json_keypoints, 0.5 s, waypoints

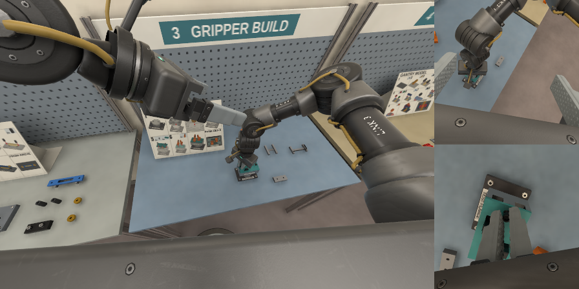R 458 -146 967, 0 0 -100, 75 66 0, 8. L 335 -17 1449, 32 -74 -59, -88 -47 12, 110. Base. Camera 124 -4 1609, 59 -4 -80, -6 -100 0
{"right": {"points": [458.2, -145.2, 1086.8, 447.3, -154.9, 966.8, 468.8, -136.2, 966.7]}, "left": {"points": [296.7, 72.6, 1519.8, 278.0, -47.1, 1456.9, 392.0, 13.6, 1441.8]}, "base": [0.0, 0.0, 0.000]}

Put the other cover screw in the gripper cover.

{"right": {"points": [457.9, -145.5, 1082.0, 450.4, -152.3, 962.0, 465.4, -139.2, 962.0]}, "left": {"points": [296.7, 72.4, 1519.6, 278.0, -47.2, 1456.6, 392.0, 13.5, 1441.6]}, "base": [-0.1, 0.0, 0.000]}
